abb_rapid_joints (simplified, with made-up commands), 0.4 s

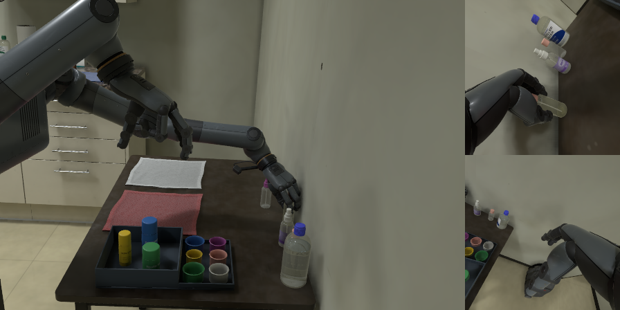R joints 66 69 -28 111 -108 98 -132, 515 -153 1149, 0 0 -100, 100 0 0, 96, tips 17 -13 122, 29 106 123, 6 107 125, -13 40 67. L joints 45 39 -19 47 86 -47 -78, 763 359 811, 43 3 -90, -56 79 -24, 31, tips 17 -23 124, 26 -70 125, 6 -70 125, -13 -40 67. Torso joints 620. Base. Camera 771 -869 1420, -15 93 -35, 98 18 6
T_ROB_R: MoveAbsJ [66.4,69.0,-27.9,110.9,-108.4,98.2,-132.1], v10, fine, tool0;
T_ROB_R: g_MoveTo 96.0;
T_ROB_R: Set_thumb [16.8,-12.9,121.8];
T_ROB_R: Set_index [29.1,106.0,123.5];
T_ROB_R: Set_middle [5.6,107.0,124.6];
T_ROB_R: Set_ring [-13.1,40.0,66.5];
T_ROB_L: MoveAbsJ [44.6,38.9,-19.1,47.4,85.5,-47.5,-77.7], v10, fine, tool0;
T_ROB_L: g_MoveTo 30.9;
T_ROB_L: Set_thumb [17.1,-22.5,124.1];
T_ROB_L: Set_index [25.6,-70.1,124.7];
T_ROB_L: Set_middle [5.6,-69.7,125.1];
T_ROB_L: Set_ring [-13.1,-39.9,66.6];
Set_torso [620.3];
Set_base [0.0,0.0,0.0];

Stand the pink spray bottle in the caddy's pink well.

T_ROB_R: MoveAbsJ [66.5,68.9,-28.0,110.8,-108.5,98.3,-132.0], v10, fine, tool0;
T_ROB_R: Set_thumb [16.8,-12.7,121.9];
T_ROB_L: MoveAbsJ [44.7,39.0,-19.1,47.1,85.4,-47.6,-77.3], v10, fine, tool0;
T_ROB_L: g_MoveTo 14.7;
T_ROB_L: Set_thumb [17.1,-32.7,122.2];
T_ROB_L: Set_index [25.5,-65.8,124.0];
T_ROB_L: Set_middle [5.6,-64.8,123.3];
T_ROB_L: Set_ring [-13.1,-40.9,64.6];
Set_base [-0.1,0.0,0.0];
